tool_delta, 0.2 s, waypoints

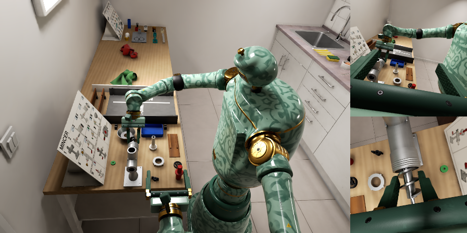R -136 864 806, 4 85 -53, -100 0 -8, 36. L 27 648 463, -9 0 100, 100 0 9, 110. Base. Camera 1811, 5 65 76, 100 -8 0

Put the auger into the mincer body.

R501500500501500499516 L500501500500500500500 B500500500
